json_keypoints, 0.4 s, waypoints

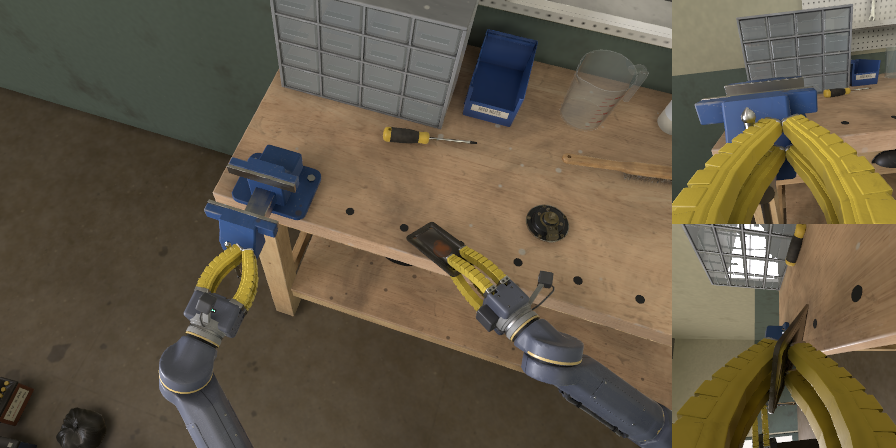R 554 -155 82, 97 17 -16, -16 -2 -99, 2. L 722 201 93, 70 -71 7, -71 -70 0, 0. Camera 261 215 1007, 43 -19 -88, -41 -91 -1
{"right": {"points": [437.4, -175.5, 101.8, 555.8, -155.0, 93.2, 552.3, -155.5, 71.4]}, "left": {"points": [638.4, 286.0, 84.9, 715.3, 193.7, 92.7, 729.5, 207.7, 92.8]}}

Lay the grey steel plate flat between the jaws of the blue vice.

{"right": {"points": [438.0, -222.7, 130.8, 541.9, -161.8, 133.2, 541.2, -163.0, 113.3]}, "left": {"points": [638.7, 286.3, 85.0, 715.3, 193.8, 92.8, 729.7, 207.8, 92.8]}}
